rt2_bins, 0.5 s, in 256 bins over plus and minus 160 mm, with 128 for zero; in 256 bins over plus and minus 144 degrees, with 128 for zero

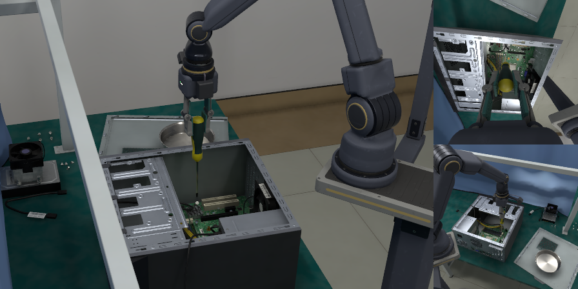R 465 56 266, 1 0 -100, -63 -77 0, 25. Camera -169 1217 1068, 38 -75 -54, -88 -47 3

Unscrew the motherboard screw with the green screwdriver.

0 124 120 212 128 128 82 255
